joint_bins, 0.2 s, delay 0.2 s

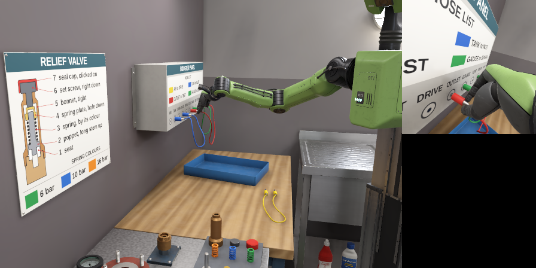R joints 16 63 93 -98 99, 452 -668 348, 27 -45 -85, -29 -88 37, 2, tips 15 34 124, 16 59 126, 6 44 74, -10 40 66. Torso joints 847. Base. Camera 1008 879 599, -34 -92 -22, -94 34 1

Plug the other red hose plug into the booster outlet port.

129 127 127 128 127 0 129 134 126 129 121 126 128 128 127 128 128 127 128 128 128 128
